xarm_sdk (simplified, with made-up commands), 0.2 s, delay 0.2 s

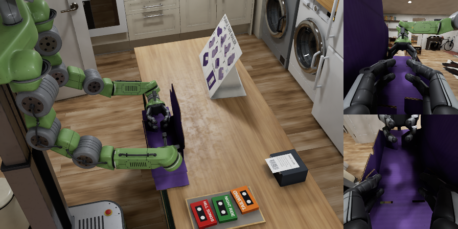R 486 -83 907, 2 77 -64, 100 -2 0, 82, tips 19 -49 146, 18 50 146, -18 48 147, -18 -48 146. L 491 48 957, 2 -100 -6, -100 -1 -1, 22, tips 19 19 146, 18 -19 147, -18 -20 147, -18 18 147. Base. Camera 366 -1218 2112, 11 75 -66, 98 -19 -5
right.set_servo_cartesian([486.3, -82.5, 907.5, 179.7, -50.1, 88.9])
right.set_gripper_position(555)
right.move_thumb(18.5, -48.8, 146.1)
right.move_index(18.4, 49.6, 146.4)
right.move_middle(-18.4, 47.8, 146.9)
right.move_ring(-18.4, -47.7, 146.1)
left.set_servo_cartesian([491.0, 47.8, 956.9, -175.3, -86.4, -93.8])
left.set_gripper_position(148)
left.move_thumb(18.6, 19.1, 146.5)
left.move_index(18.4, -18.9, 146.8)
left.move_middle(-18.4, -19.8, 146.6)
left.move_ring(-18.4, 18.2, 146.6)
base.move(0.0, 0.0, 0.0)

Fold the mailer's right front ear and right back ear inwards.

right.set_servo_cartesian([490.1, -134.7, 908.2, 179.8, -50.0, 90.0])
right.set_gripper_position(556)
right.move_thumb(18.5, -48.8, 147.0)
right.move_index(18.4, 49.0, 147.0)
right.move_middle(-18.4, 47.8, 147.0)
right.move_ring(-18.4, -51.8, 146.1)
left.set_servo_cartesian([487.3, 38.0, 951.2, -189.3, -88.9, -80.3])
left.set_gripper_position(151)
left.move_thumb(18.2, 19.2, 146.6)
left.move_index(18.4, -19.2, 146.9)
left.move_middle(-18.4, -22.0, 146.8)
left.move_ring(-18.4, 18.5, 146.1)
